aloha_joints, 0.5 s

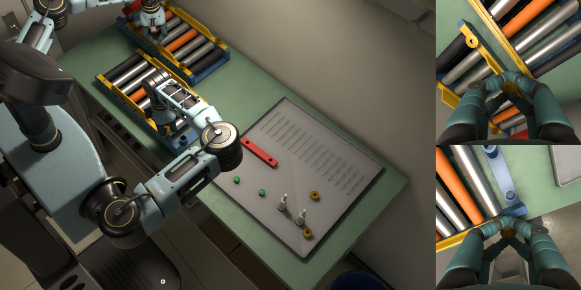R joints 93 7 -102 96 91 -78 -161, 385 57 115, 0 -1 -100, -36 -93 1, 0, tips 19 -4 129, 19 2 130, -19 4 130, -19 -2 130. L joints 103 41 -119 59 -71 78 158, 591 359 153, 0 -1 -100, -82 58 -1, 0, tips 20 4 130, 19 -2 130, -19 -3 130, -19 3 130. Torso joints 725. Base. Camera -21 -617 1264, 36 38 -85, 73 -68 0
[1.799, 0.714, -2.081, 1.024, -1.231, 1.356, 2.753, 0.00, 0.020, 0.004, 0.130, 0.019, -0.002, 0.130, -0.019, -0.003, 0.130, -0.019, 0.003, 0.130, 1.622, 0.123, -1.789, 1.675, 1.595, -1.357, -2.805, 0.00, 0.019, -0.004, 0.129, 0.019, 0.002, 0.130, -0.019, 0.004, 0.130, -0.019, -0.002, 0.130, 0.725, 0.000, 0.000, 0.000]

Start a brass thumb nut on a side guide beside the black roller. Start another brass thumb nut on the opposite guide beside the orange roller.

[1.801, 0.707, -2.082, 1.024, -1.231, 1.359, 2.760, 0.01, 0.019, -0.004, 0.125, 0.019, 0.012, 0.122, -0.019, 0.010, 0.123, -0.019, -0.011, 0.122, 1.622, 0.134, -1.789, 1.681, 1.594, -1.354, -2.809, 0.00, 0.018, 0.005, 0.125, 0.019, -0.012, 0.122, -0.019, -0.009, 0.122, -0.019, 0.011, 0.123, 0.725, -0.015, 0.050, 0.017]
